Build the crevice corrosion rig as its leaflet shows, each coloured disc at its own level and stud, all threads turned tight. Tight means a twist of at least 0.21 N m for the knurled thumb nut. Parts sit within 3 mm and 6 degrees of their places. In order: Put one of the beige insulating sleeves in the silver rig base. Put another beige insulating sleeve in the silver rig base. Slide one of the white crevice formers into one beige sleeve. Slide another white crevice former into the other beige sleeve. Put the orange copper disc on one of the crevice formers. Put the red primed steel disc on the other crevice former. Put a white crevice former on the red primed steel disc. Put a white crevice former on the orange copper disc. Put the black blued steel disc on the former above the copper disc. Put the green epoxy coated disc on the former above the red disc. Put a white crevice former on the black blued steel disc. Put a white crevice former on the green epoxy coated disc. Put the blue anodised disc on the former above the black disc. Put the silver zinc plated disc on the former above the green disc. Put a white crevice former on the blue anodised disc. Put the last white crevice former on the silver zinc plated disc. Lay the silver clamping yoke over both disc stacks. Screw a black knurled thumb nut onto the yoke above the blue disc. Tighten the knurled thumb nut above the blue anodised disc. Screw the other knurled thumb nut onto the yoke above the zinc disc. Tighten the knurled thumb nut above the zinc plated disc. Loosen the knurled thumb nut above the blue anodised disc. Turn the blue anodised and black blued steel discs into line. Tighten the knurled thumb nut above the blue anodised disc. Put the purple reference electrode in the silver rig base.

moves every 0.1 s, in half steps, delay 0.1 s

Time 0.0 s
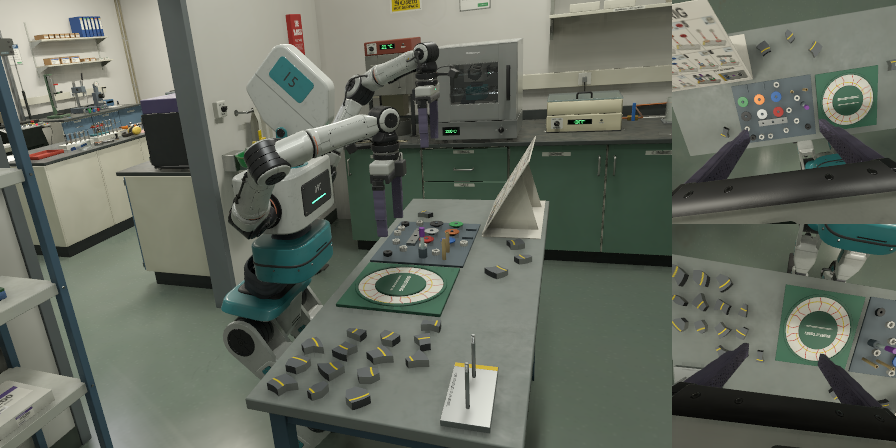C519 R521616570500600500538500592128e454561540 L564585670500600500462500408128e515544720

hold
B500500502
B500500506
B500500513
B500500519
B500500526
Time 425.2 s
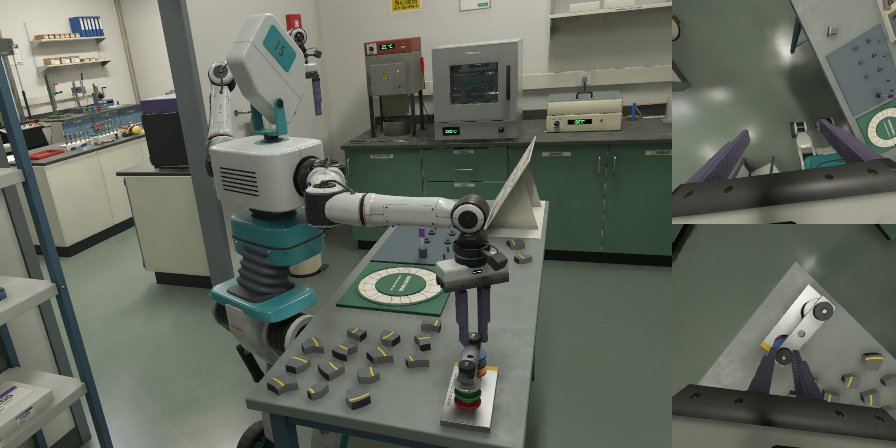C519 R551650484500600500401500484028e484582518 L465564748500600500572500431128e400523721

R501498503500522500500
R501498503500522500500
R501498503500520500500
R501498503500520500500
R501498503500520500500
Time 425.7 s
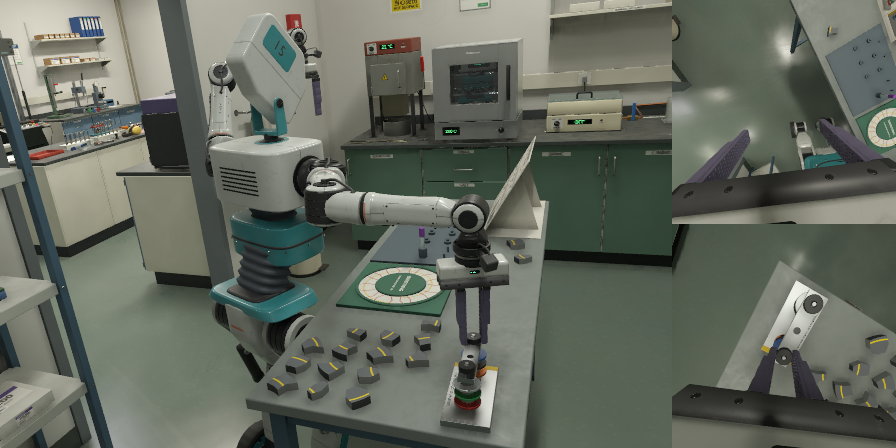C519 R551650484500600500400500504028e484581518 L465564748500600500572500431128e400523721

R501498503502518501500
R501498503502512501500
hold
hold
R501498503500522500500e503506499
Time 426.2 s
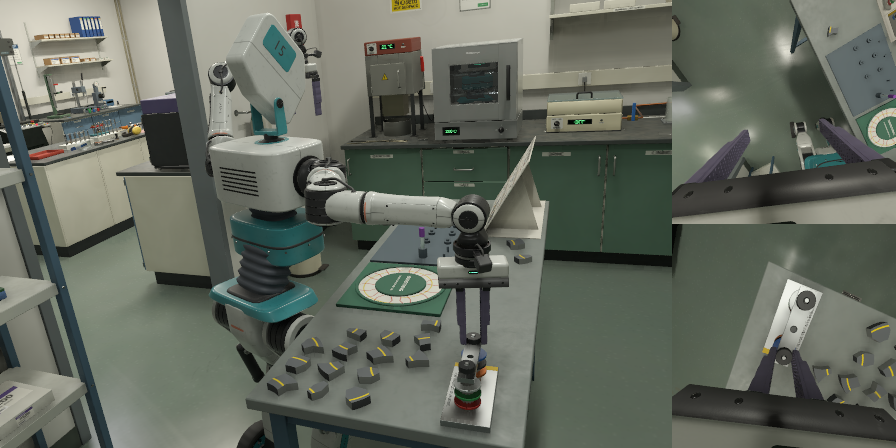C519 R551650484500600500401500515028e484581518 L465564748500600500572500431128e400523721

R501498503500546500500
R501498503500554500500
R501498503500554500500
R501498503500554500500
R501498503500550500500
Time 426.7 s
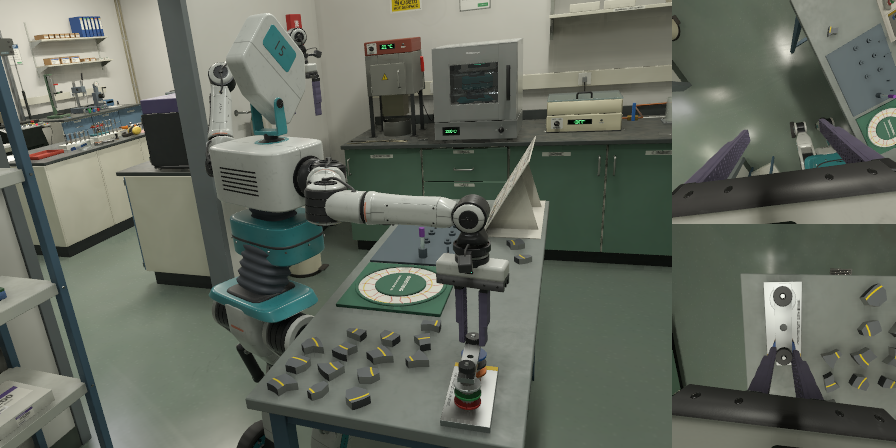C519 R551650484500600500419500559028e484580518 L465564749500600500572500431128e400523721

R502498501500530500500e500506500
hold
hold
R502498501500522500500
R502498501500540500500
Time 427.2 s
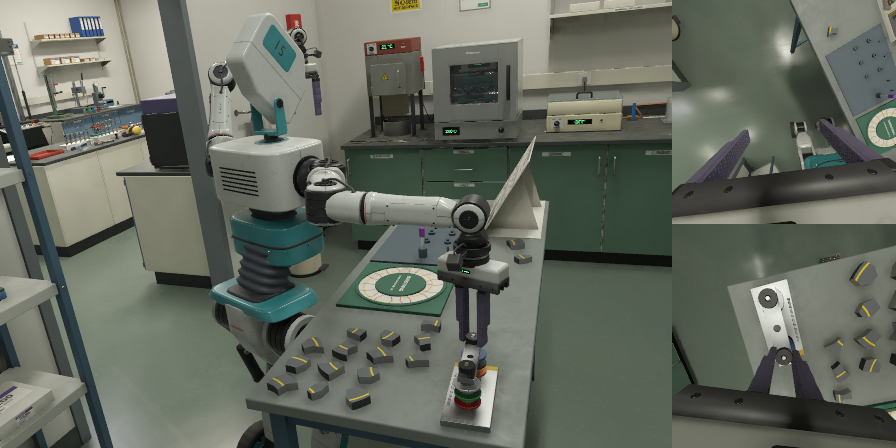C519 R551650484499600500432500573028e484581518 L464564749500600500572500431128e400523721

R502498501501530498500
hold
hold
R502498501500522500500
R502498501500540500500
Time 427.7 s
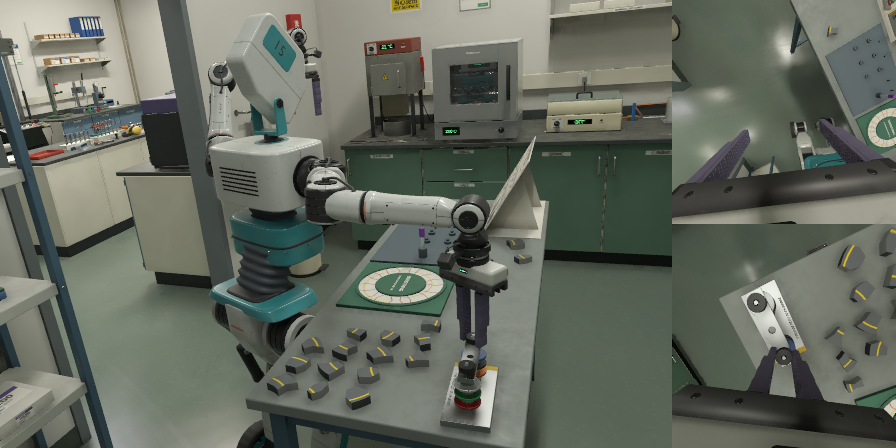C519 R551650484500600500447500585028e484580518 L464564749500600500572500431128e400523721

R502498501500530500500
hold
hold
R502498501500524500500
R502498501500540500500
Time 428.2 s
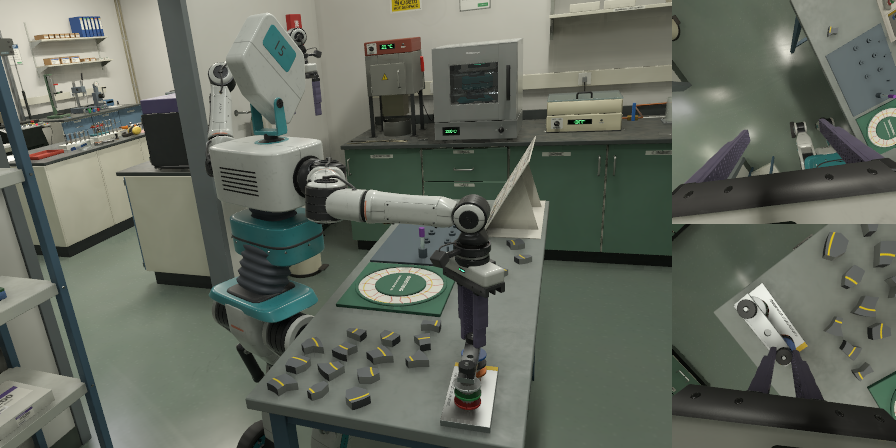C519 R551650484499600500460500592028e484580518 L464564749500600500572500431128e400523721

R502498501500530500500
hold
hold
R502498501501456498500e496512499
R502498501501412498500
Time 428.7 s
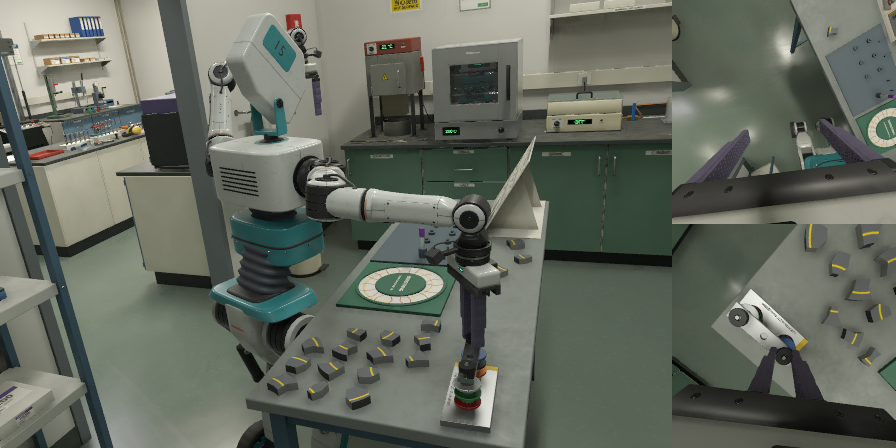C519 R551650484499600500473500596028e484579518 L464564749500600500572500431128e400523721

R502498501501394498500
R502498501500392500500
R502498501500392500500e498512499
R501498503502400501500
R501498503502428501500
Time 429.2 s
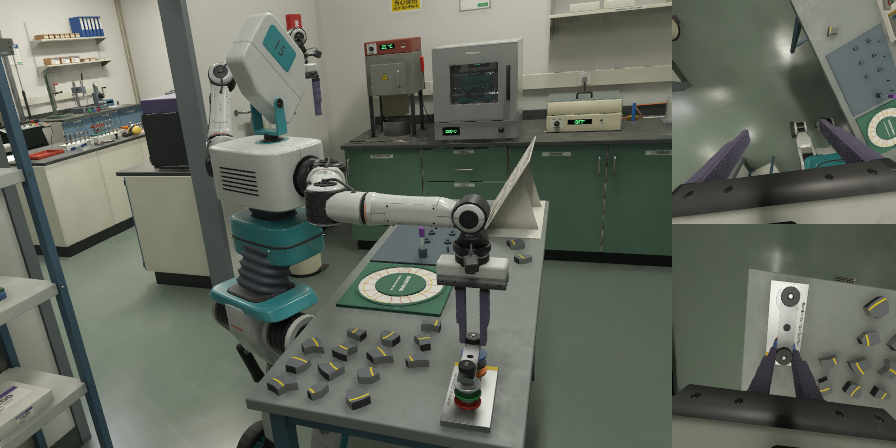C519 R551650484500600500403500522028e484582518 L464564748500600500572500431128e400523721

R501498503502458501500
R501498503502482501500
hold
hold
R501498503501500498534
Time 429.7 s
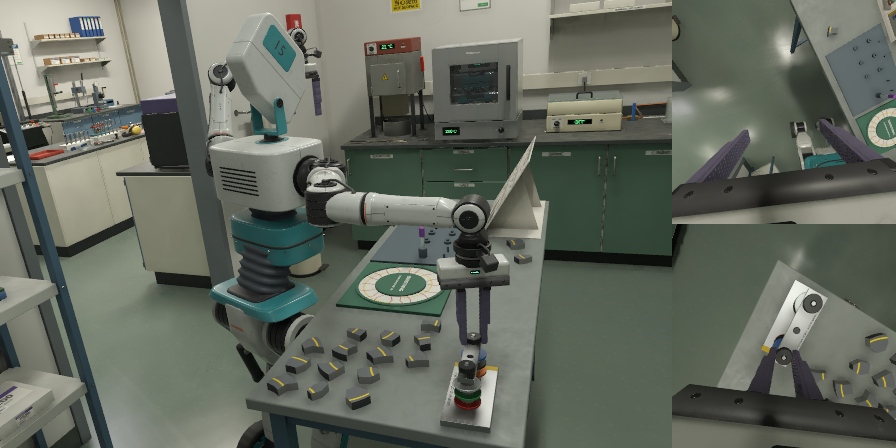C519 R551650484499600500400499503028e484581518 L464564748500600500572500431128e400523721

hold
hold
R500500500500500500500
hold
hold
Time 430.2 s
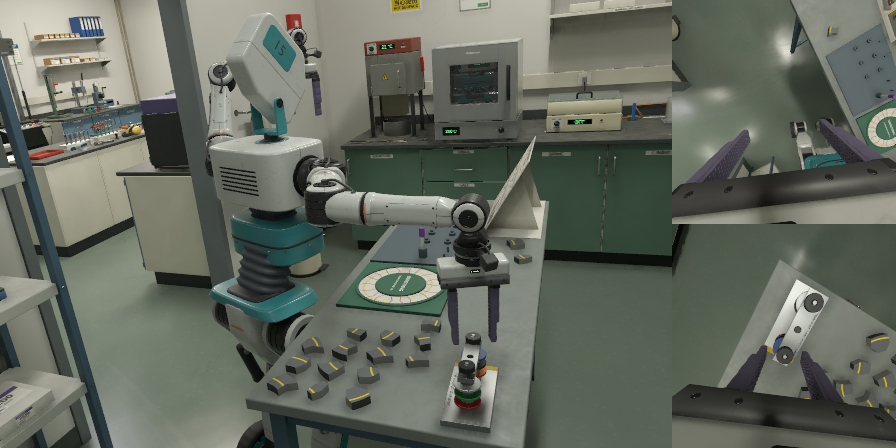C519 R551650485500600500400500503062e484582518 L464564749500600500572500431128e400523721

hold
hold
R498500499500534500500
R498500499500568500500
R500500500500578500500e500500500
R500498500500574500500
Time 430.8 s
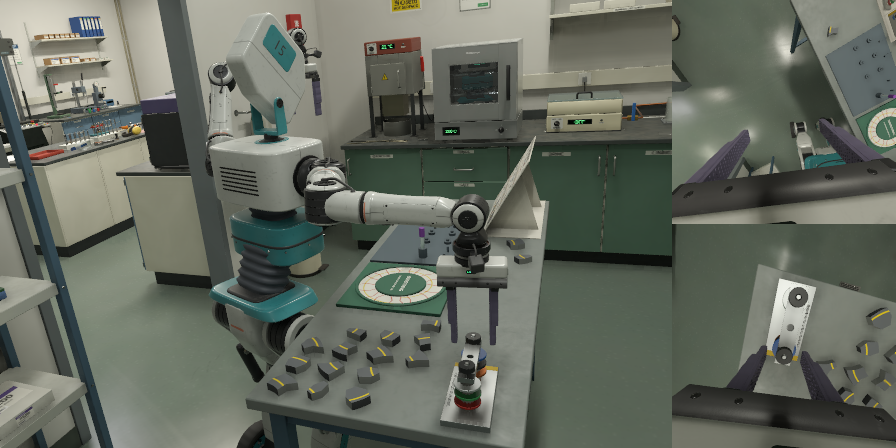C519 R551650484500600500406500535062e484581518 L464564749500600500572500431128e400523721

R500498500500546500500
hold
hold
hold
R500512500
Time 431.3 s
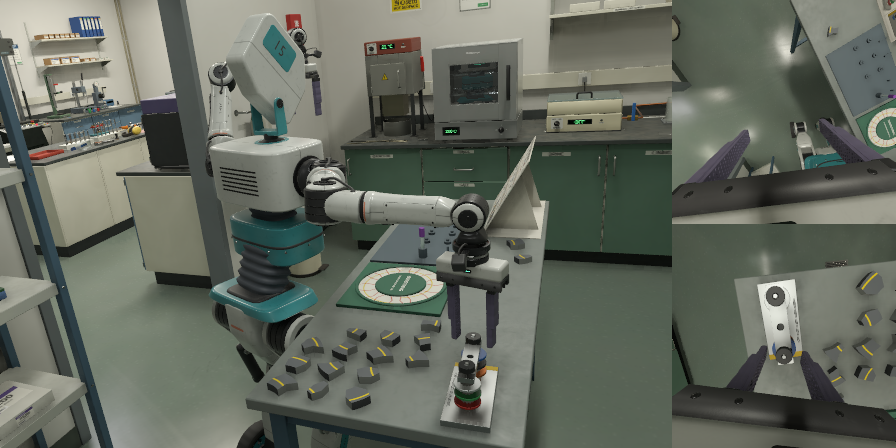C519 R551650484500600500420500560062e484581518 L465564749500600500572500431128e400523721

R500526500
R500536500
R500540500
R500530500
R500514500
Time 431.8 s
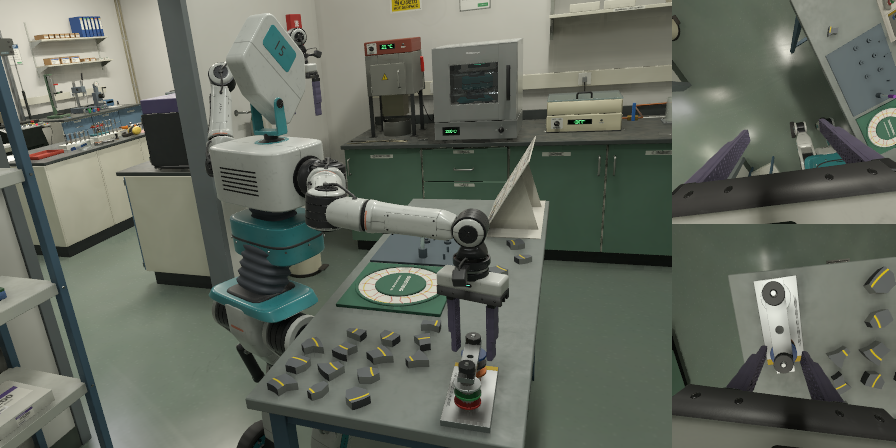C519 R551659484500600500420500560062e484584517 L465564749500600500572500431128e400523721

R500506500
hold
hold
R500498500500500500491
hold
R500500500
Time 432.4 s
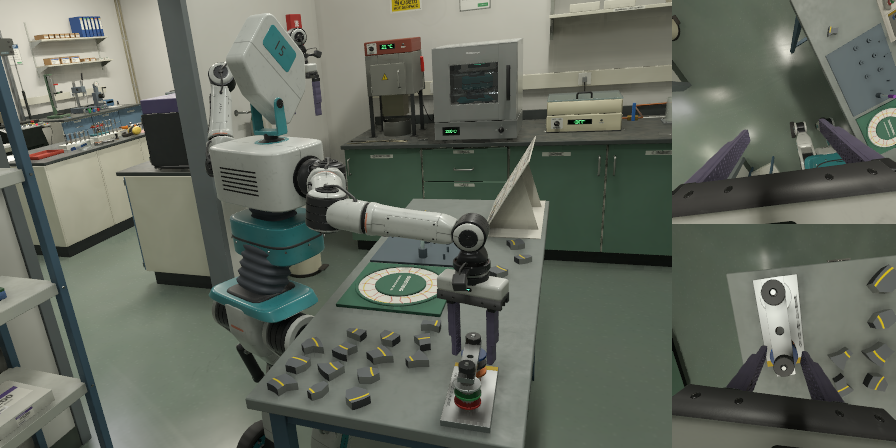C519 R551659484500600500420500560062e484584517 L465564749500600500572500431128e400523721

hold
R500500500500500500491
hold
R500500500500500500491
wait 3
R502500501500494500500
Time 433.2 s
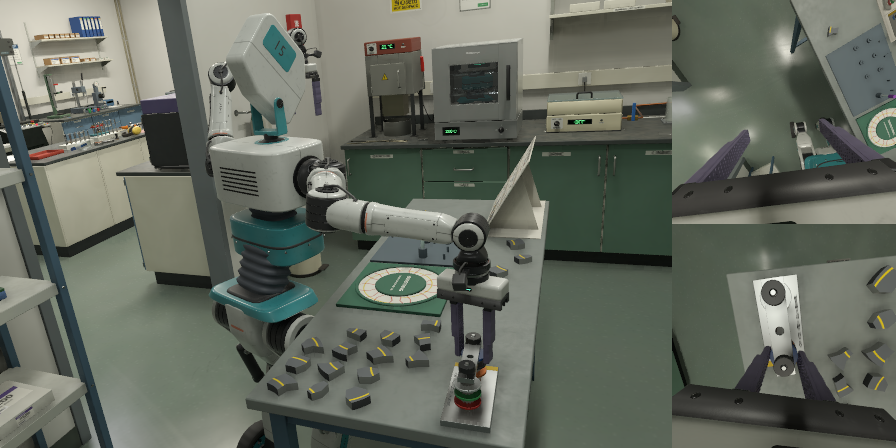C519 R551659484500600500420500560048e484584517 L465564749500600500572500431128e400523721

R502500501500488500500
R500500500500482500500e498510499
R500500500500482500500
R500500500500482500500
R500500500500482500500
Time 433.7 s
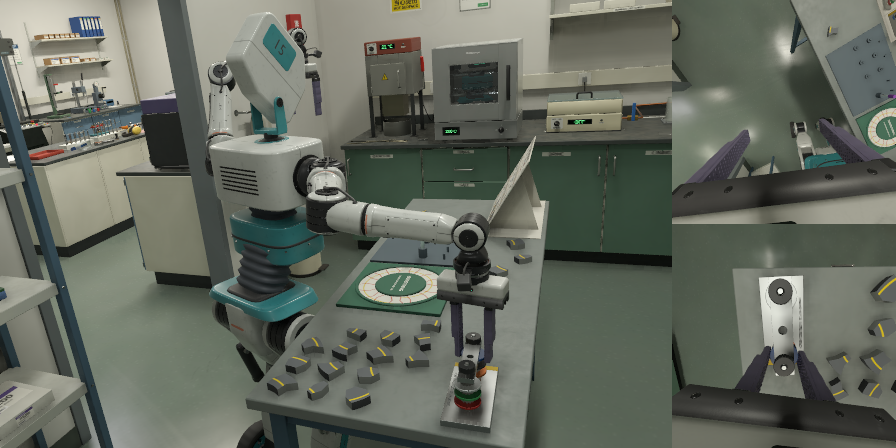C519 R551659484500600500414500551048e484585517 L465564749500600500572500431128e399522721

R500500500500480500500
R500500500500480500500
R500500500500480500500
R500500500500480500500
R500500500500480500500
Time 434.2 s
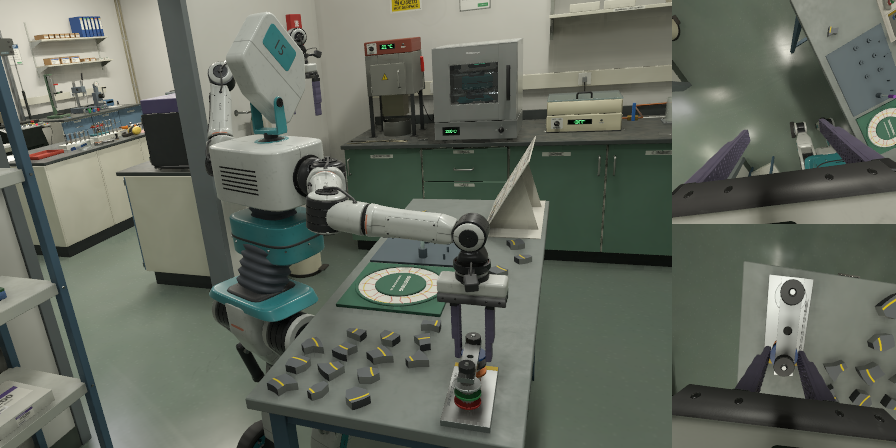C519 R551659484500600500407500536048e484585517 L464564749500600500572500431128e399522721

R500500500500480500500
R500500500500480500500
R500500500500480500500
R500500500500480500500
R500500500500482500500
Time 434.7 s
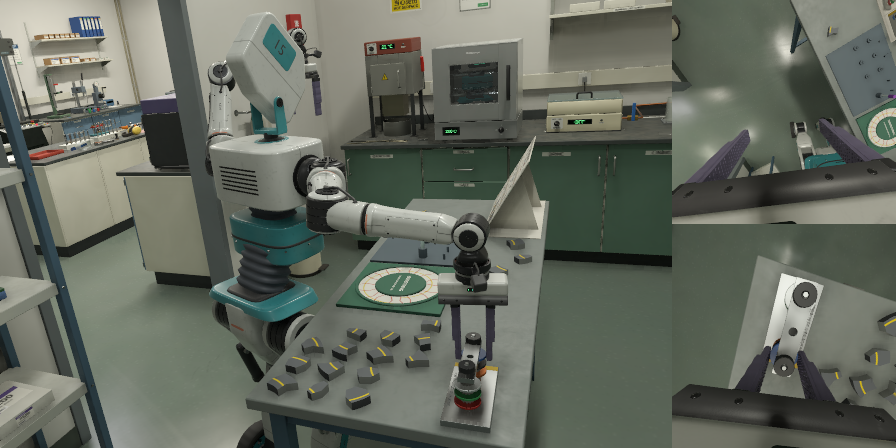C519 R551659484500600500402500521048e484585517 L465564749500600500572500431128e399522721

R500500500500482500500
R500500500500482500514
R500500500500486500500
hold
hold
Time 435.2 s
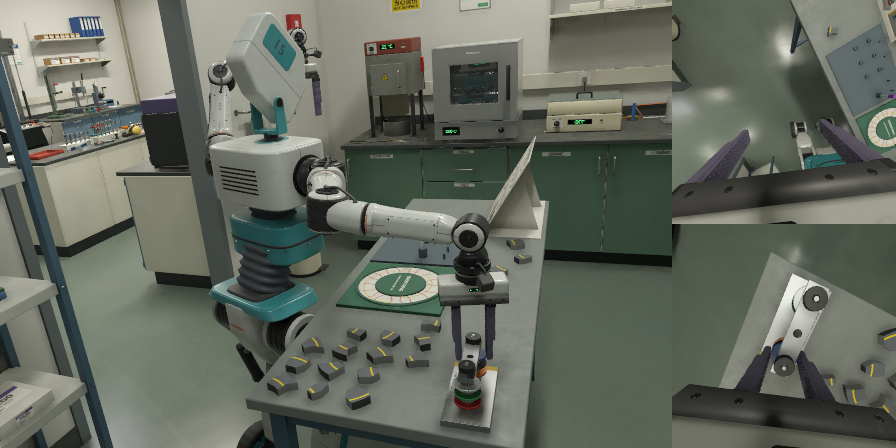C519 R551659484500600501400500510048e484585517 L464564749500600500572500431128e399522721

hold
hold
hold
hold
R500500500500532500500e500502500
R500500500500562500500
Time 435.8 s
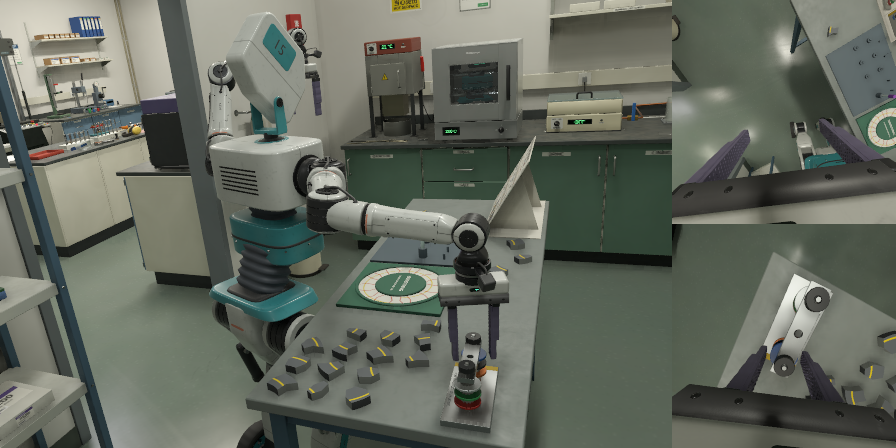C519 R551659484500600500401500511062e484585517 L464564749500600500572500431128e400523721

R500498500500572500500e500498500
R500500500499568502500
R500500500500542500500
hold
hold
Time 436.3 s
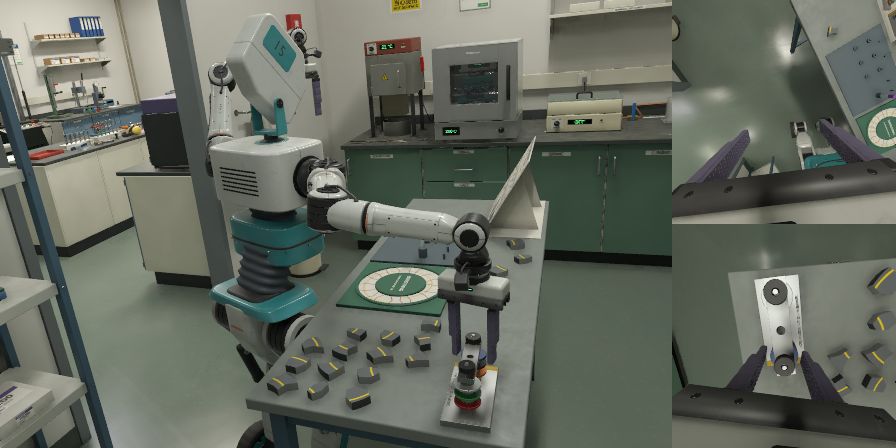C519 R551659484500600500420500560062e484584517 L465564749500600500572500431128e400523721

hold
hold
hold
R500514500
R500526500499500502500
R500524500
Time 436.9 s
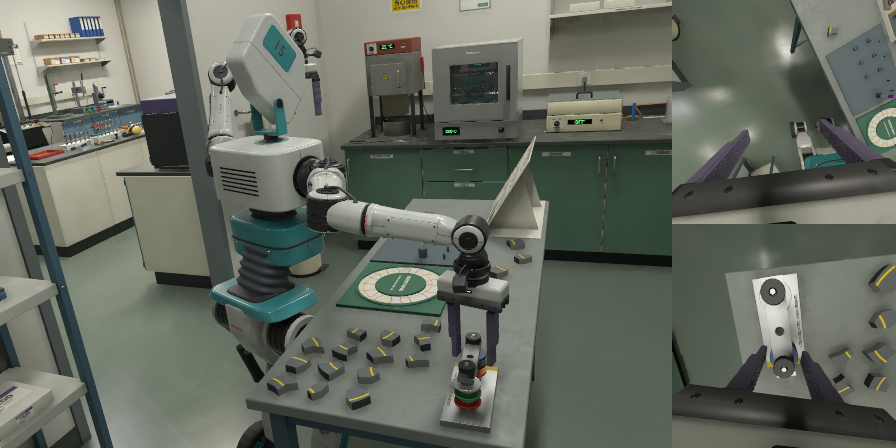C519 R551661484500600500420500560062e484585517 L464564749500600500572500431128e400523721

R500514500
R498506499
hold
hold
R500500500500500500491
hold
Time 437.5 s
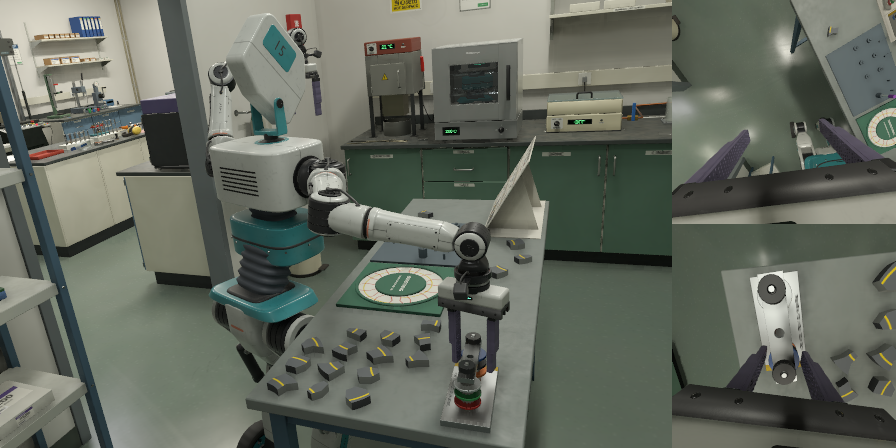C519 R551664484499600500420500560062e485586517 L465564749500600500572500431128e400523721

hold
R500500500500500500491
hold
R500500500500500500491
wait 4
R500500500500492500500e498510499
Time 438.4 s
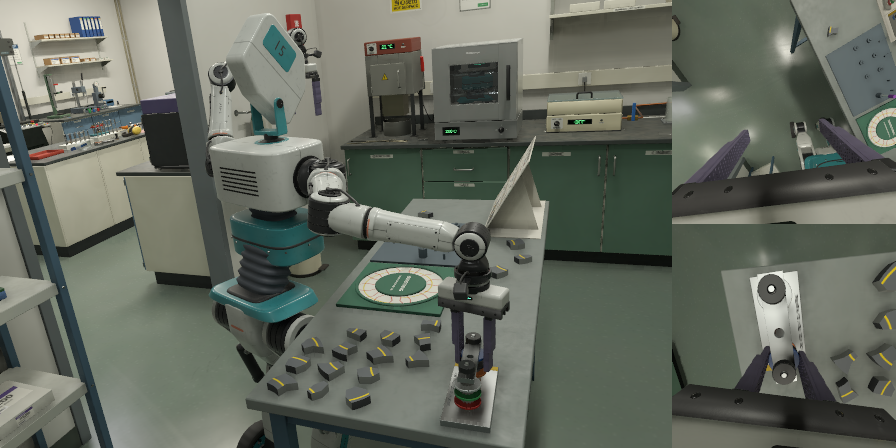C519 R551664484499600500420499560049e485586517 L465564749500600500572500431128e400523721

R500500500500486500500e496510501
R500500500498482499500
R500500500498478499500
R500500500500478500500
R500500500500478500500
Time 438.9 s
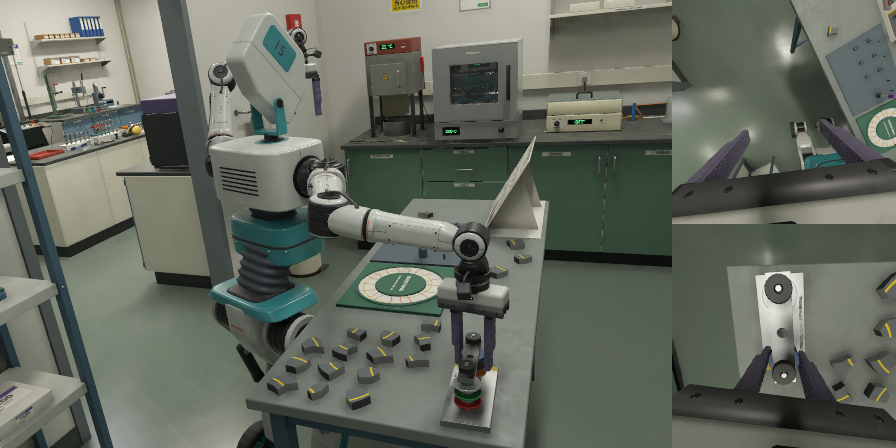C519 R551664484499600500415500552049e484587517 L465564749500600500572500431128e400523721

R500500500500478500500
R500500500500480500500
R500500500500480500500
R500500500500478500500
R500500500498478499500
